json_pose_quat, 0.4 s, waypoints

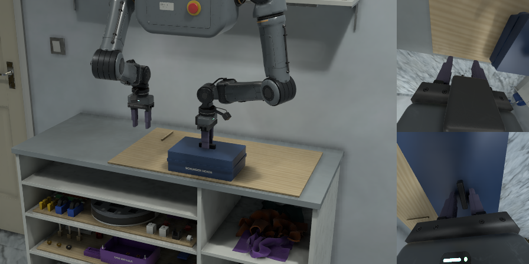R 186 0 112, 0 -1 -100, -100 0 0, 30. L 148 271 169, 0 0 -100, 0 -100 0, 47. Base. Camera -1766 -760 928, 87 36 -34, 38 -92 1
{"right": {"position": [0.186, 0.000, 0.112], "rotation": [0.000, 0.708, -0.707, 0.003], "gripper": 0.030}, "left": {"position": [0.148, 0.271, 0.169], "rotation": [0.001, 1.000, 0.002, 0.001], "gripper": 0.047}, "base": [0.000, 0.000, 0.000]}

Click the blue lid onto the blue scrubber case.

{"right": {"position": [0.186, 0.000, 0.175], "rotation": [0.000, 0.708, -0.707, 0.006], "gripper": 0.047}, "left": {"rotation": [0.002, 1.000, -0.003, 0.000]}}
